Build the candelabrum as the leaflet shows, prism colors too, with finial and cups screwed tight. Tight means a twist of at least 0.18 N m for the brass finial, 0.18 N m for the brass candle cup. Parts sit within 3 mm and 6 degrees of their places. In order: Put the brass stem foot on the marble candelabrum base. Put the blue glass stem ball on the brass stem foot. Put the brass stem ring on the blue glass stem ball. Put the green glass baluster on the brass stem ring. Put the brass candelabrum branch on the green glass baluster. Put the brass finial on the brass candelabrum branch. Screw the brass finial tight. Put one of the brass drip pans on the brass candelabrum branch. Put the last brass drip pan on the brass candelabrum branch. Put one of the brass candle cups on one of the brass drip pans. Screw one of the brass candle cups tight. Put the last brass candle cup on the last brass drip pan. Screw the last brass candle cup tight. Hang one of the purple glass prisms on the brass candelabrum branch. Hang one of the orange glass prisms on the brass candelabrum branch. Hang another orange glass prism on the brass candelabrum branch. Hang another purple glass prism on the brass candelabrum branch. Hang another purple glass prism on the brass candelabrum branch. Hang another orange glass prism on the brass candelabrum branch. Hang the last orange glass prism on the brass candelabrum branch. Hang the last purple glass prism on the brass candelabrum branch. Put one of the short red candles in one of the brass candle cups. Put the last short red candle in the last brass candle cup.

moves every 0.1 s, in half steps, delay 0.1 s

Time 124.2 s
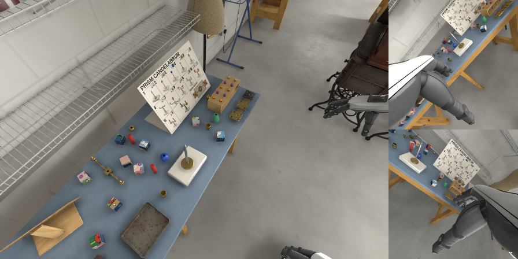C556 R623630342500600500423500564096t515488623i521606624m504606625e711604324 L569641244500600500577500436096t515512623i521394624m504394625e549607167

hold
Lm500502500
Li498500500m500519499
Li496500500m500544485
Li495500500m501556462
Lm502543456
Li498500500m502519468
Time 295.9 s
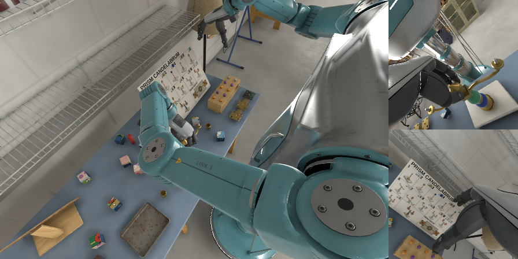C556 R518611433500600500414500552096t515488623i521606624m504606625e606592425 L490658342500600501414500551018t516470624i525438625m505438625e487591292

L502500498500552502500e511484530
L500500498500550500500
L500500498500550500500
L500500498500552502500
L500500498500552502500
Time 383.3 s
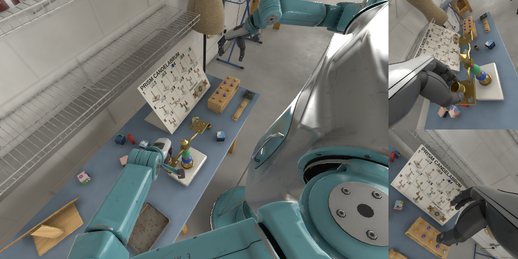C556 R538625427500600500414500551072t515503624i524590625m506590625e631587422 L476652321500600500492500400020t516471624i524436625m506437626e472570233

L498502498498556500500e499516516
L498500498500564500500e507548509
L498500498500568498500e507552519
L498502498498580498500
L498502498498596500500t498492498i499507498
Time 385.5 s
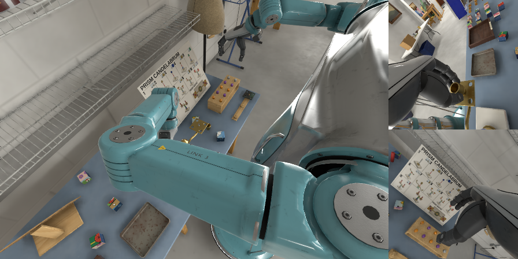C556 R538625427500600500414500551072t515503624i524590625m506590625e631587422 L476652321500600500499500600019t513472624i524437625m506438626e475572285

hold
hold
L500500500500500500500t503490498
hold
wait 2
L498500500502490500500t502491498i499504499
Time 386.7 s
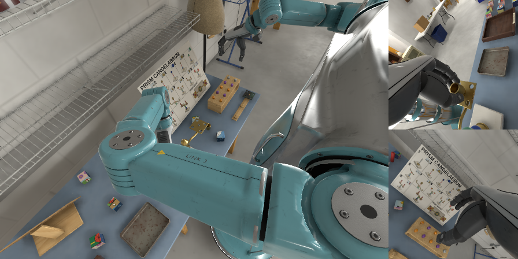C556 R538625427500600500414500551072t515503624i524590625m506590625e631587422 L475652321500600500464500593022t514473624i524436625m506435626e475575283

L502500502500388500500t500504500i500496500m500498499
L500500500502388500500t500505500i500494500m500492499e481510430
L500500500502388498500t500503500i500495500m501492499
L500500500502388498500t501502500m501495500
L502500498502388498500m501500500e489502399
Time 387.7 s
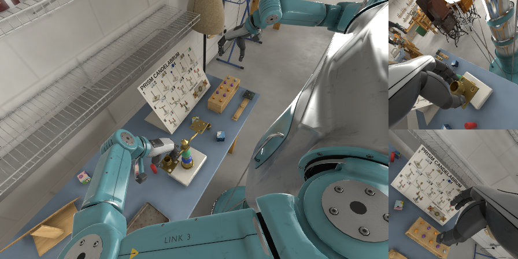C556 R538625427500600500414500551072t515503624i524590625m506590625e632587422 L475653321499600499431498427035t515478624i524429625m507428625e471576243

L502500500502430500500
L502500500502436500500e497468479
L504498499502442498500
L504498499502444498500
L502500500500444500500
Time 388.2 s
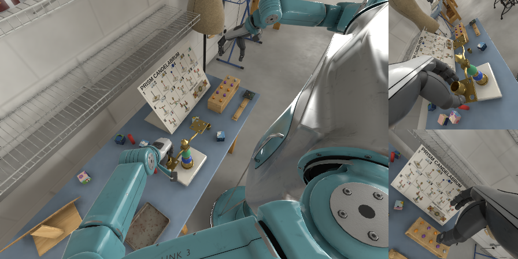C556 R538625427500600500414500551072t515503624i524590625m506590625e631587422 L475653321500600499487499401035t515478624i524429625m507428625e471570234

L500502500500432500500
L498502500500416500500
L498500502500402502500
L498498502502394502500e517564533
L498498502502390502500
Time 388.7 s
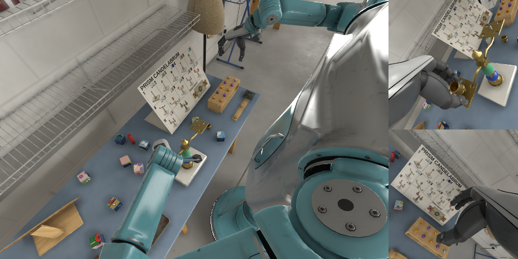C556 R538625427500600500414500551072t515503624i524590625m506590625e631587422 L476653320501600499552499414035t515478624i524429625m507428625e477583231

L498500502500388502500
L500502500498388502500e519564590
L502500500498388502500
L502500500498408502500
L504502499498450500500
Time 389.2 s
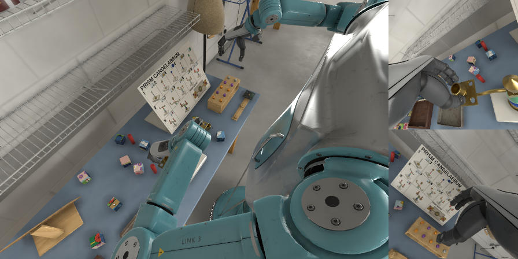C556 R538625427500600500414500551072t515503624i524590625m506590625e631587422 L475652321500600501600500498035t515478624i524429625m507428625e481599249

hold
hold
L500500500
Lt500498500i500502500m500502500
Lt500495500i500504500m500505500
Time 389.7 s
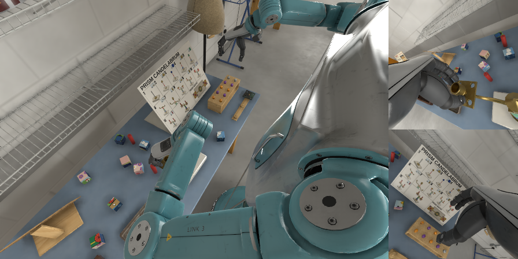C556 R538625427500600500414500551072t515503624i524590625m506590625e631587422 L475652321500600500598500520035t515478624i524429625m507428625e484603254

Li500504500
Lt500496500i500504500m500505500
Lt500501500i500504500m500505500
Lt500501500i500504500m500505500
Li500504500m500505500
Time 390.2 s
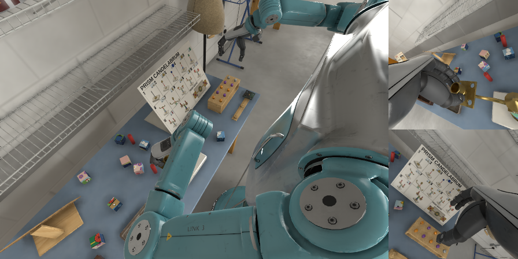C556 R538625427500600500414500551072t515503624i524590625m506590625e631587422 L476652321500600500598500519025t515474625i524434625m507434625e484603254

Li500505500m500505500
Li500505500m500499500
Lt500493499i499502499m500502499
Lt501480495i498507497m499508496
Lt502475492i498510496m499512495
L500500500500504500500i498511496
L500500500500532500500i498512496m499512495e486480475
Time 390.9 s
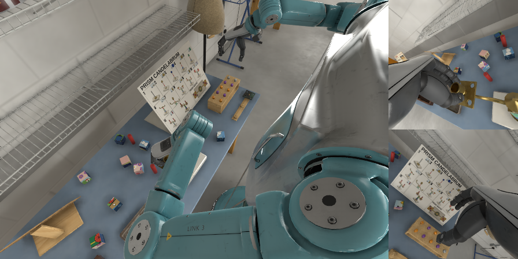C556 R538625427500600500414500551072t515503624i524590625m506590625e631587422 L476653321500600500598500519019t515472624i524438625m506439625e484603254

L498500500500562500500t502478493
L498500500500570500500t502476492i498513496m500513495
L500500500500562500500t502473490i498514495m500513494
L500500500500554500500t502470488i497516494m500514493
L500500500500552500500t502468488m499515493e487466457
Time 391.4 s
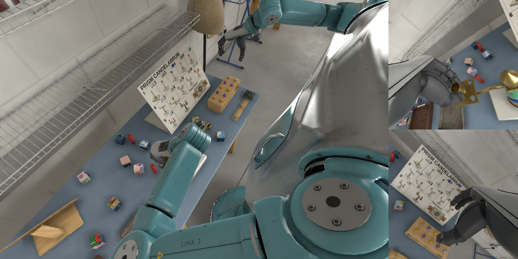C556 R538625427500600500414500551072t515503624i524590625m506590625e631587422 L475653321500600500597500474018t516472624i524438625m506440625e480596244

L500500500500552498500i497517494
L500500500500552498500
L498500500500552500500
L498500500500552500500
L498500500500552500500
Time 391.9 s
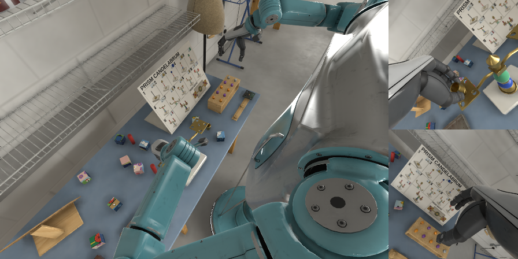C556 R538625427500600500414500551072t515503624i524590625m506590625e631587422 L475653321500600500574500433017t516471624i524438625m504440625e478588234

L498500500500552498500e491462480
L500500500500552498500t501469487i497517493
L500500498500552500500
L500500498500552500500
L500500500500552500500
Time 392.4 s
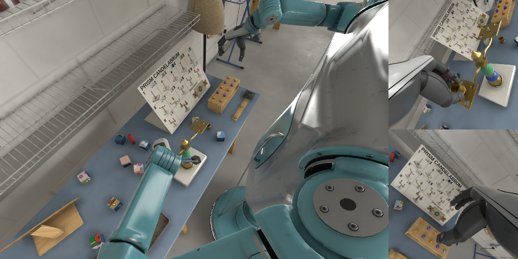C556 R538625427500600500414500551072t515503624i524590625m506590625e632586422 L476653321500600500535500406017t516471624i524438625m504440625e476579230

L500500500500552500500
L500500500498552500500
L498500500498552500500t500470487e477450539
L498500500498552500500
L496500499500552500500
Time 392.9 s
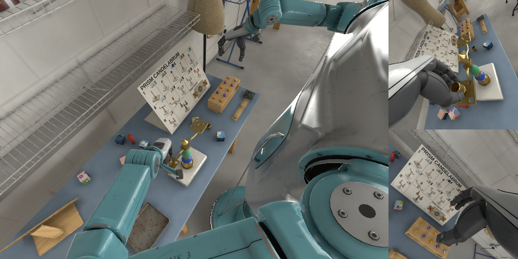C556 R538625427500600500414500551072t515503624i524590625m506590625e631587422 L476653321500600500488500401017t516471624i524438625m504440625e471568235

L498500500500552500500
L498500500500554500500
L498500500500554500500
L498500500500554500500t499470488i497518493
L500500500498554500500e498512538
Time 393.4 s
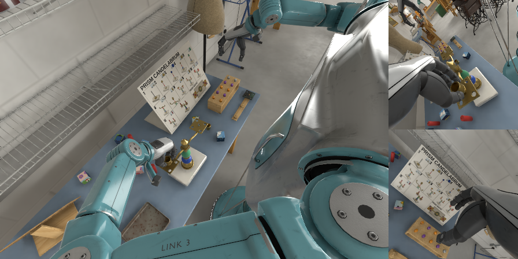C556 R538625427500600500414500551072t515503624i524590625m506590625e631587422 L476653321500600500445500417017t516471624i524437625m504440625e470571240

L500500500498554500500
L498500500498554500500
L498500498500554502500t497471488i496519493
L500500498500552502500
L500500498498542500500e499498540
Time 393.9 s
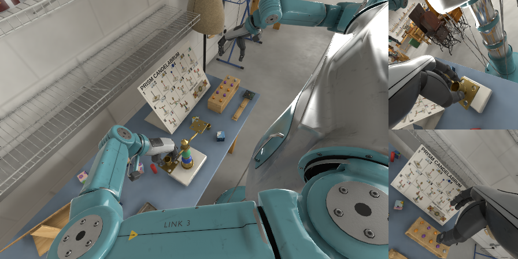C556 R538625427500600500414500551072t515503624i524590625m506590625e631587422 L476653321500600501413500451016t517470624i525437625m504441625e470575251

L498500498498530500500
L498500498498522502500
L500500500500492500500
Lt495471488i496521492
hold
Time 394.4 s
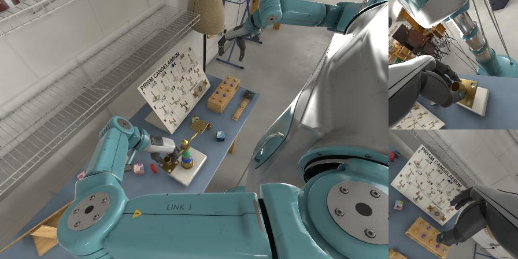C556 R538625428500600500414500551072t515503624i524590625m506590625e631587422 L476653322500600500405500468016t518471624i525437626m504441625e470575256

hold
L500500500
Lt497483495i498511496m501508496
Lt500498500i500501500m500501500
Lt500501500i500499500m500499500
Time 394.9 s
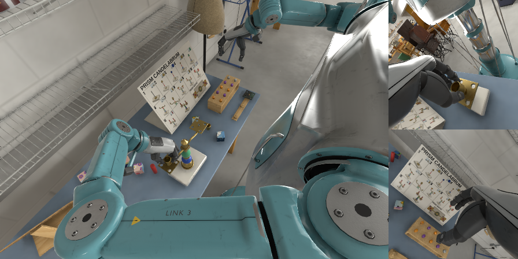C556 R538625427500600500414500551072t515503624i524590625m506590625e631587422 L476653321501600501406501465017t517471624i525437626m504441625e470575255

Lt500501500i500498500m500498500
Lt499501500i500498500m500498500
Lt499502500i500498500m500497500
Lt499507500i499493500m500489500
Lt499506500m501487500
Lt499503500i499496500m502492500
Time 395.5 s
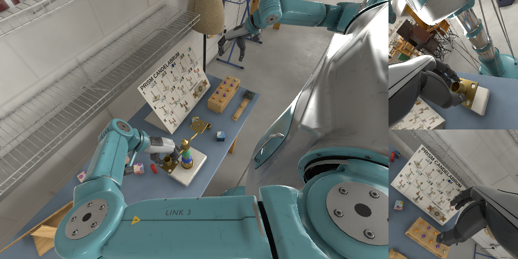C556 R538625427500600500414500551072t515503624i524590625m506590625e631587422 L476653321500600501406501466030t516477624i524430626m504433625e470575255

Lm502498500
L500500500500498500500
L500500498500492500500
L501500496500484500500
L499500496500476500500
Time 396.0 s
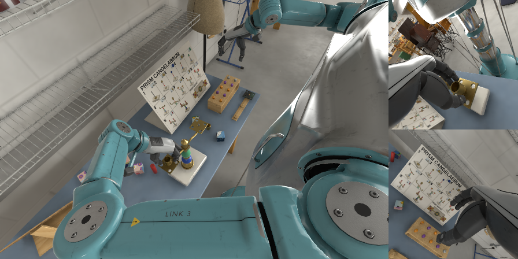C556 R538625427500600500414500551072t515503624i524590625m506590625e631587422 L476653321500600500408501462035t516478624i524428626m506428625e470575254

L500500498500476500500
L500500498500486500500
L500500500
hold
hold
Lt500498500i500504499m500502500
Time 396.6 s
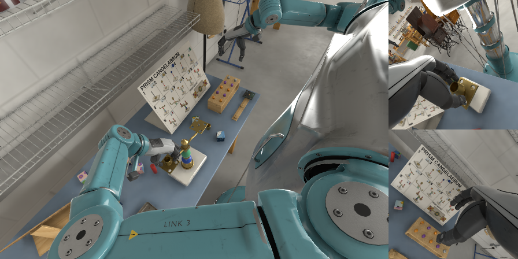C556 R538625427500600500414500551072t515503624i524590625m506590625e631587422 L476653321500600500413500450035t516478624i524428626m506428625e470575250

Lt500495500i500507499m500505500
hold
Lt499496500i500504500m500505500
Lt499496500i500499500m500505500
Lt500496500m500505500
Lt500496500m501500500
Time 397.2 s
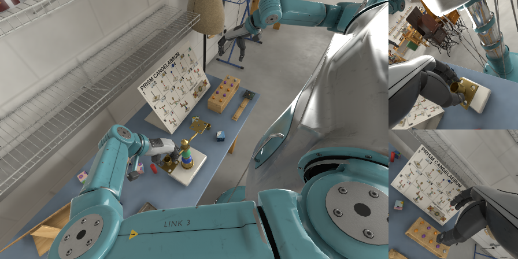C556 R538625427500600500414500551072t515503624i524590625m506590625e631587422 L476653321500600500413500450023t515473624i524434625m506434625e470575250

Lt500496499i500502500m500503499
Lt501484495i499509498m500509496
Lt503473489i498515496m499515493
Lt503476491i498512496m499514494
L500500500500512500500t502479493i498511497m499513495
L500498500500526500500
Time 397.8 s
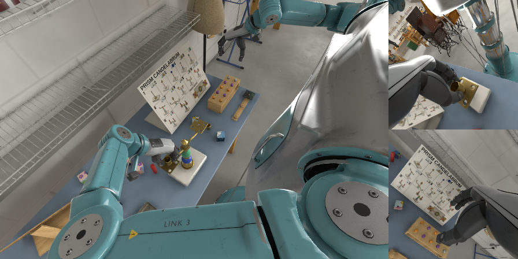C556 R538625427500600500414500551072t515503624i524590625m506590625e631587422 L475653321500600500413500450018t515469624i524435625m506436625e470575250

L500500500500534500500e499498532
L500500500500536500500t501477491i499512496
L500500498500536500500t500474490i499514496m500513495
L500500498500536500500t499471488i498516495m500514494
L500500498500538500500t498470487m500515493
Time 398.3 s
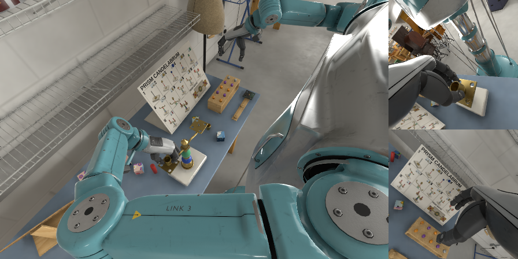C556 R538625428500600500414500551072t515503624i524590625m506590625e631587422 L475653321501600501403501476018t519469624i524435625m505437625e470575258

L502500498500536500500
L502500498500528502500t496471487i498517494m501514493
L501500496500520502500
L501500496498514500500t492471487
L500500498500496500500
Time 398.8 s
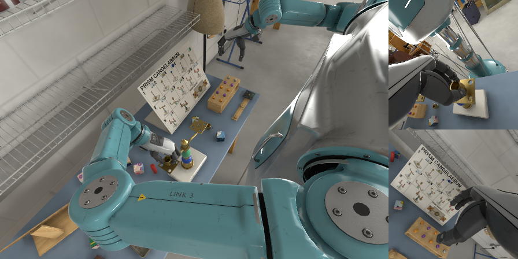C556 R538625428500600500414500551072t515503624i524590625m506590625e631587422 L475653321500600502400500503016t523468624i524435625m505439625e470576264

Lt490471487
hold
Lt489471487
hold
Lt494482494i498510497m501508497
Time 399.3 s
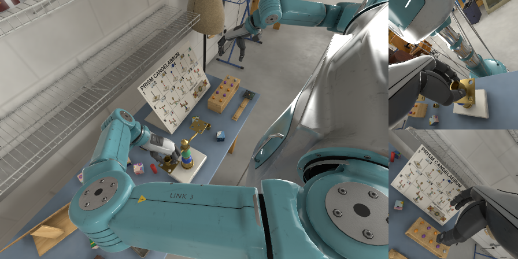C556 R538625427500600500414500551072t515503624i524590625m506590625e631587422 L475653321501600502400501500016t522468624i525435625m505439625e470576264

Lt499497499i500502499m500501499
Lt500501500i500499500m500499500
Lt500501500i500499500m500498500
Lt499502500i500498500m500498500
Lt499502500i500497500m500498500
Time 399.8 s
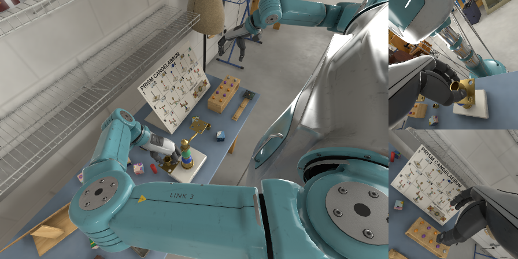C556 R538625427500600500414500551072t515503624i524590625m506590625e631587422 L476653321500600502400500501020t523470624i525433625m505437625e470576264

Lt497508500i500493500m500492500
Lt495507500i499495500m501491500
Lt494505500i499498500
Lm501498500
L500500500500496500500
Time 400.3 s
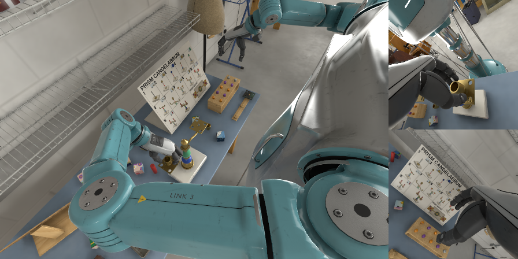C556 R538625427500600500414500551072t515503624i524590625m506590625e631587422 L476653321500600501400500501035t518477624i524427625m505427625e470576264

L500498498500492500500t498501500
L501498496500490500500
L503500496
hold
L500500498
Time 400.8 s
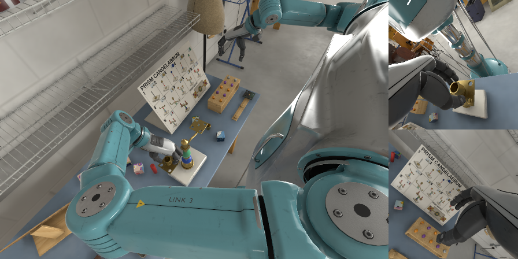C556 R538625427500600500414500551072t515503624i524590625m506590625e631587422 L476653321500600501400500496035t515478624i524428625m506428625e470576262

hold
hold
hold
Lt500497500i500504500m500504500
Lt500496500i500505500m500505500
Li500505500
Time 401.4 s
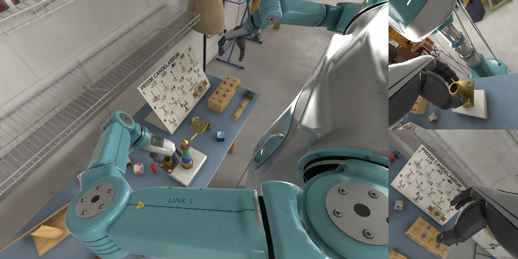C556 R538625427500600500414500551072t515503624i524590625m506590625e631587422 L476653320500600501400500496032t515477624i524430625m506430625e470576261

Lt500497500i500505500m501505500
Lt500497500i500505500m501505500
Li500505500m500505500
Lt500497500i500505500m499500500
Li500502499m500502499
Lt501485496i499507497m500508496
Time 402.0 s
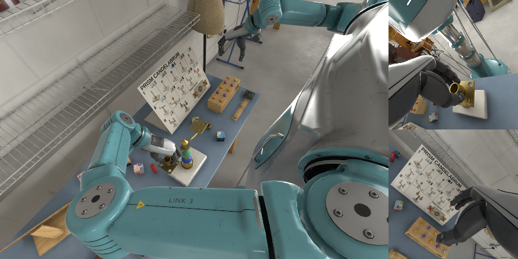C556 R538625427500600500414500551072t515503624i524590625m506590625e631587422 L476653320500600501400500496021t515472624i524437625m507435625e470576261

Lt502477493i498511496m500512495
L500500500500504500500
L500500500500518500500t502479493i498511497m499512496
L500500502500530500500
L498500500500536500500
L498500500500536500500t500479493i498511496
L500500500500536502500t499478492i498512496m500512495e505494531
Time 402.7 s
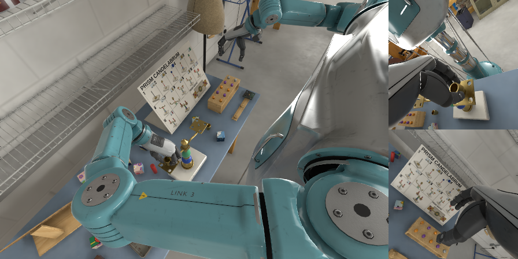C556 R538625427500600500414500551072t515503624i524590625m506590625e631587422 L476653320501600502401500514018t518470624i524438625m506437625e471576266

L498500500500532502500t498475491i498514495m500513495
L498500498500524500500t497472489i497516494m500514494
L498500498500518500500t496470488
L498500498500514502500t495471488
L498500498500512502500t494471488
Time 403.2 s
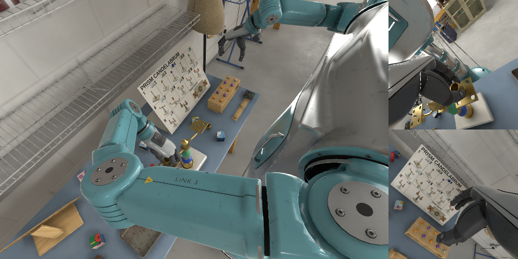C556 R538625428500600500414500551072t515503624i524590625m506590625e631587422 L476653321501600502407500538016t522470624i524438625m505439625e472576272

L498500498500512500500
L498500498500514500500t492471487m500514493
L498500500500514500500
L500500500500512500500
L500500500500512502500t492472488
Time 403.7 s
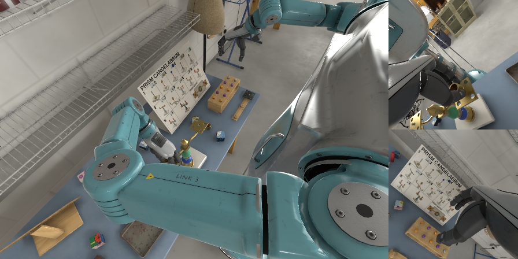C556 R538625427500600500414500551072t515503624i524590625m506590625e631587422 L476653320501600502412500547015t521469624i523439625m505438625e472576274

L500500500500514502500
L500500502500514500500t490472488m501515493
L500500502500516500500
L500500502500526500500e503490519
L501500504500530500500t489473488i498513495
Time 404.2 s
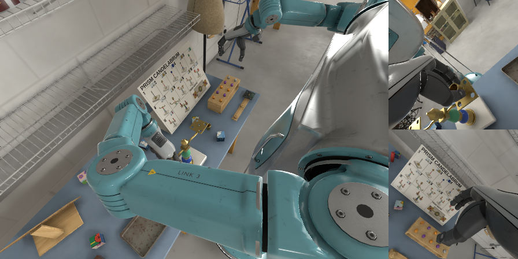C556 R538625427500600500414500551072t515503624i524590625m506590625e631587422 L475653320501600501418500557015t521469623i523440625m506437625e473576276

L505498507500524500500i499509496m499517492
L505498507502518500500
L507498507502514500500i499506498
L509500508502514500500t491475489i499503499m499518492
L509498510500514500500
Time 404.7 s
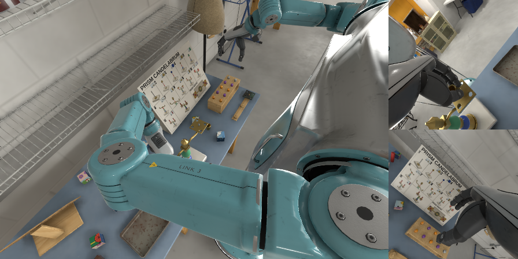C556 R538625427500600500414500551072t515503624i524590625m506590625e631587422 L474653319500600501430499571010t518467623i523447622m506436625e473574278

L509498510500516498500
L509500510502526498500
L511500508502530500500
L513498508502524500500t490477489m498519491
L513500508502518498500
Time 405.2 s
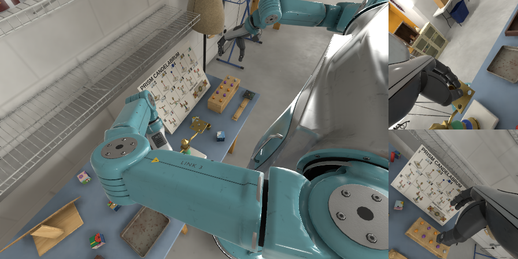C556 R538625427500600500414500551072t515503624i524590625m506590625e631587422 L474653319500600501444499583007t518464622i522448622m507436625e474574281

L511500508502514498500i501500500
L511500508500514498500t489479490m500520490
L513500508500514500500t501475489i499507498m500520492
L513500508502516500500
L513500506502524498500i498508497
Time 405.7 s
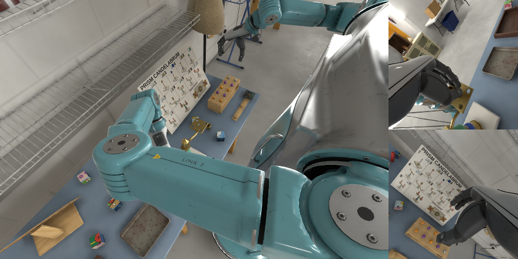C556 R538625427500600500414500551072t515503624i524590625m506590625e631587422 L474653320500600501455499589003t517461622i523449622m509436625e474573282

L511500508502532498500t500478489m497520491e502490512
L510500510500536500500
L510500510502536500500
L511502508502536498500i498510496m501519492
L511502508502532498500t499480490
